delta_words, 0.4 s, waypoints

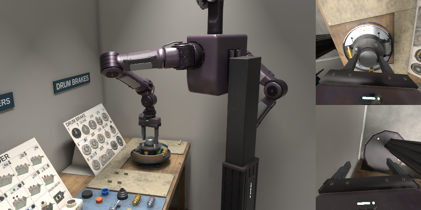R 447 775 1501, 1 100 1, 3 1 -100, 110. L -51 518 1379, 0 100 0, -87 0 49, 64. Base. Camera 1502, 0 24 97, 100 2 0

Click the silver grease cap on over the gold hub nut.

R right 0 tipaway 0 L right 0 ccw 1 open 5 B500500500
